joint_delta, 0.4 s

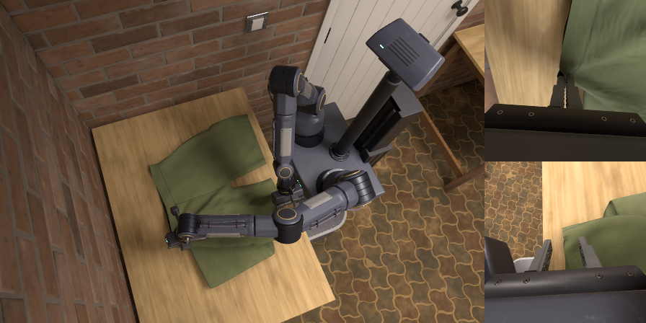R joints -40 44 8 118 61 9 -104, 292 187 76, 1 64 -77, 100 -1 1, 43. L joints 2 71 34 38 -57 71 -67, 723 133 62, 24 0 -97, -97 0 -24, 3. Torso joints 523. Base. Camera 674 417 1448, -20 -34 -92, -93 37 6

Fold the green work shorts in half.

R504511517494506486497500 L500500500501500499500497
